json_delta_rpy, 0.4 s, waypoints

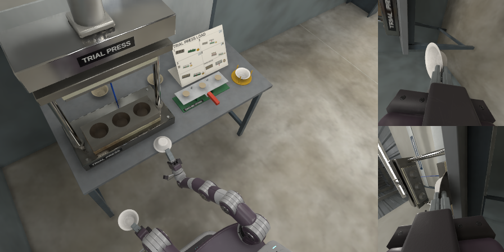R 684 -89 806, 80 1 60, 60 1 -80, 6. L 424 278 745, 82 20 -54, -53 -11 -84, 7. Base. Camera 110 263 2209, 39 -34 -85, -57 -82 7

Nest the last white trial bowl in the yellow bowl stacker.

{"right": {"position": {"x": -0.4, "y": -0.8, "z": 30.2}, "rotation": {"roll": 0.0, "pitch": 0.5, "yaw": -0.5}, "grip": 0.00}, "left": {"position": {"x": -0.1, "y": 0.1, "z": 0.0}, "rotation": {"roll": 0.1, "pitch": 0.0, "yaw": 0.0}, "grip": 0.00}, "base": {"forward": -0.2, "left": 0.2, "turn_left": 0.0}}
